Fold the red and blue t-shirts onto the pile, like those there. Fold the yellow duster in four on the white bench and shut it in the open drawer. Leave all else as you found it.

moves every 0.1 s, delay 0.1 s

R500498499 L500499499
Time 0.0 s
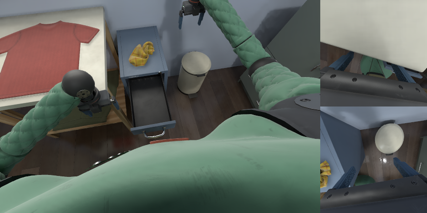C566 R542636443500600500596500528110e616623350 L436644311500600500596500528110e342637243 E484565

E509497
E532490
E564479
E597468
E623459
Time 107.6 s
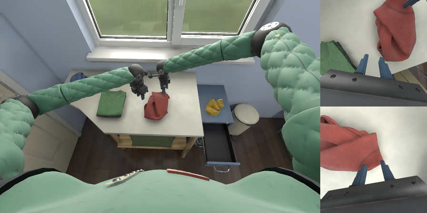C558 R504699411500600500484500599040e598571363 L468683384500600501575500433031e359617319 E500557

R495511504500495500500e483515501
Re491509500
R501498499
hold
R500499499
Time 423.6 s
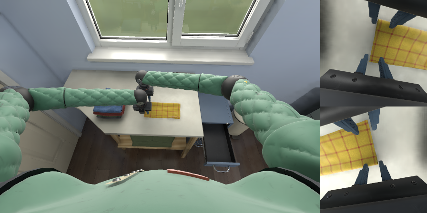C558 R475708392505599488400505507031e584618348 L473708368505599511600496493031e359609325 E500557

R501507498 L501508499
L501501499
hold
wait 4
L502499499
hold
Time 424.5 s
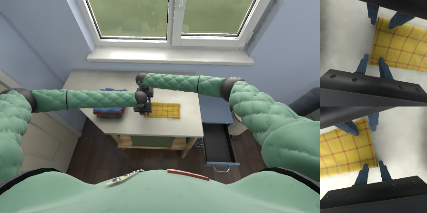C558 R475711392505599488400505507031e583620347 L474711368505599511600496493031e360611324 E500557

L501498499
hold
hold
R501500499 L501499499
R501501499 L501500499
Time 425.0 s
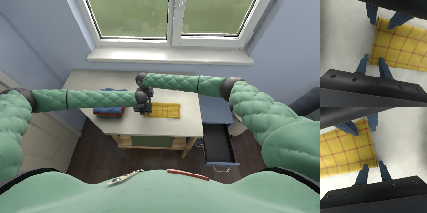C558 R475711392505599488400505507031e583620347 L474711368505599511600496493031e360611324 E500557

R501501498 L501501499
R501501499 L501502499
R501501499 L501501499
L501501499
R501499499500500500496 L501501499500499500495
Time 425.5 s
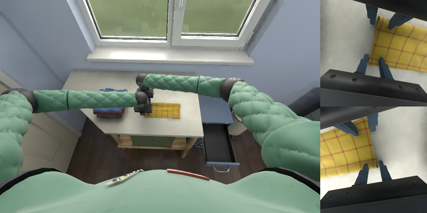C558 R475712392505599488400505507031e583620347 L474712369505599511600496493031e360612324 E500557

R502500499 L502501499
R503500499500500500490 L503501499500500500490
R504499499 L504500499
R504499499500500500493 L503501499500500500493
R503500499 L503501499
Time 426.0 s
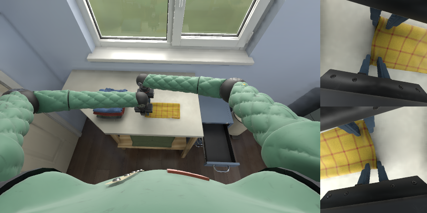C558 R476713392505599488400505507021e583621347 L475713369505599511600495494021e361613324 E500557

R504500499500500500493 L503501499500500500493
R506500499500500500493 L506501499501500500493
R506500499500500500495 L505501499
R503500498500500500495 L503501498
R501501498500500500495 L502501498
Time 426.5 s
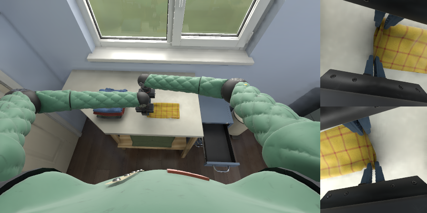C558 R478713392505599488400506507010e585621347 L477713369506599512600495494005e362613325 E500557

hold
hold
hold
R503494499501500502500 L503494498499501502500
R505487499501500503500 L505488498499501503500
R507483500500500504500 L508484497500500504500
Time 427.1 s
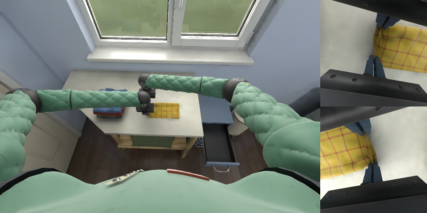C558 R479712391503599489400504507003e587620346 L478711369504599511600497493005e363613326 E500557

R506482499500500504500 L506484497500500504500
R503488499 L504489497
hold
hold
hold
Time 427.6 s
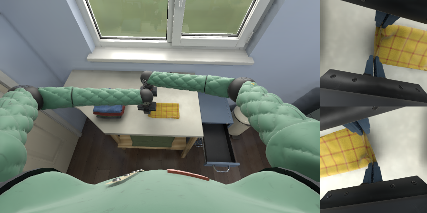C558 R480707391499599489400500507003e591619346 L479706368500599511600500493005e364612328 E500557

R509488499501500502500 L508489499500500502500
R518477499501500504500 L517478499500500504500
R530473498500500507500 L530473498500500507500e531495526
R538476496500500510500 L537476498501500510500e544497531
R546481497501500513500 L544482497501500513500e557501533
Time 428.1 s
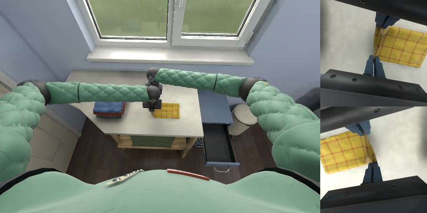C558 R490698391492599489400493506003e603616344 L489698368493599511599508493005e372610334 E500557

R548489497501500515500 L545489497500500515500
R549498497500500515500 L547497496500500516500
R546505497500500515500 L545505497501500516500
R545513497500500516500 L543513496501500515500e576510515
R541518497501500516500 L538518496501500515500e572509509
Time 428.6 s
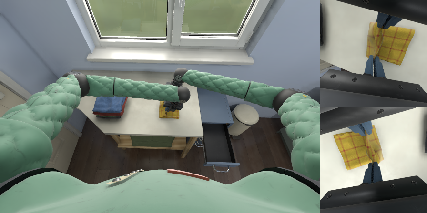C558 R514696389465593490406465506003e632615327 L512697367465593512593536493005e405613349 E500557

R535521498501500514500 L533521497501501514500e567512502
R528522498500500512500 L527522498500500512500e560513497
R521520498500500510500 L520521498500500509500e549511495
R516515499501501507500 L514516498501500506500
R508508499 L507508498501500503500
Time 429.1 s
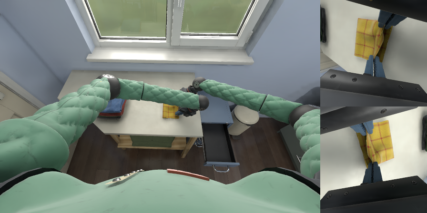C558 R530708389444582491417444506003e644620310 L527708366445582513582556493005e437619350 E500557

L501502499
R499498499500500500500
R499498499
hold
R500498500500500500512 L499499499500500500510
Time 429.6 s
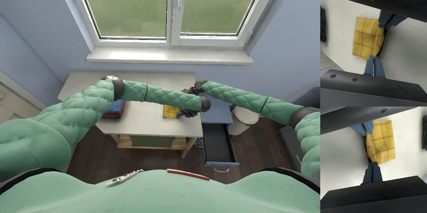C558 R532710389442581491418443506003e646621308 L529710366443581514581558494005e442620349 E500557

R499497500 L499498499e505496503
R500495499500499499516 L500495499499500500514e507492505
R511487499499499498500 L511486498500500498500e513486507
R521478501499501497500 L521478495501500496500e518477511
R517473503499503493500 L513473491502501491500e498478512
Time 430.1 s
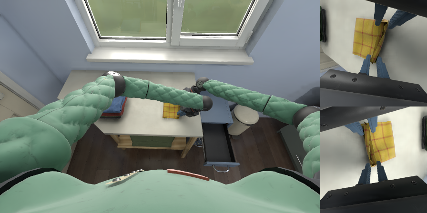C558 R536706389444582490417444506019e647619307 L532706365445582514583556494019e444616351 E500557

R506472504498504489505 L500470487503502485505e471485510
R498472506497504486500 L489469484503502482500e455491506
R497476505497505486503 L486471483503502483500e455494502
R498480503497507488500 L484474485503503485500e458493500
R499487500497510490500 L484478486502504488500e462493499
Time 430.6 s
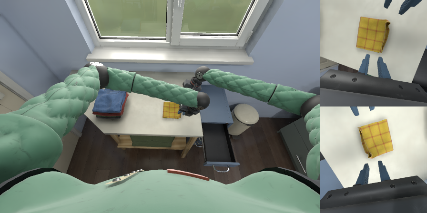C558 R538692392462592491408464516027e650609314 L531690358470593521595532493024e428607356 E500557

R500491499498513491500 L481480487501505491500e463492498
R500492499499516493505 L477481488500506493503e462490497
R498493499499516494500 L471481489500507494500e458488496
R496493499499516493500 L464482489500507494504e452486493
R494494498499517493500 L459484490500507494500e448485490
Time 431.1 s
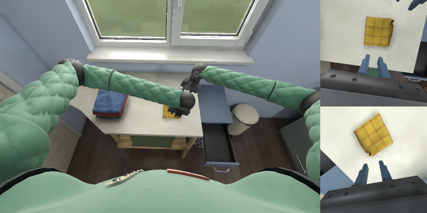C558 R538688392474596496412478542032e649607317 L518680352488596524597517482028e405601355 E500557

R494494499499517493505 L456485491500507494500e445484486
R494496498498516493500 L452486492500507494500e440482481
R494496498498516494500 L450487493500506494500e437482475
R494497497499515494500 L451491493500506495500e440483472
R495497497499513495503e489502510 L454493494500506495503e445483470
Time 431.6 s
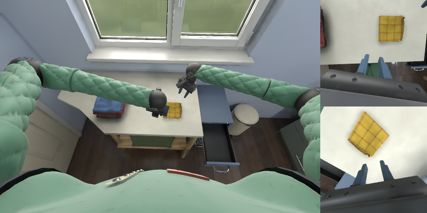C558 R536686392485599500428490568037e646607320 L494673348503597525595505470028e374592345 E500557

R496498497499510496500 L461495496500504496500e454484472
R496499498499508497500 L470496497500503497500e468487478
R498499499500505498500 L484498498
hold
L501499499
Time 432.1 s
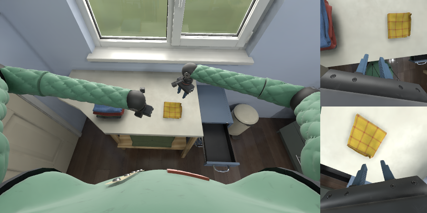C558 R535686391492600500439494579040e644608323 L478671347510596525593500464031e352585333 E500557

hold
hold
hold
hold
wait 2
L499499499
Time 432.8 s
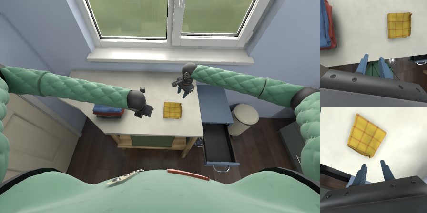C558 R535686391491600500438494579040e644608323 L478671347509596525593500464031e352585332 E500557

hold
L500499498
hold
hold
R498499498500504499500 L497498499500501500500
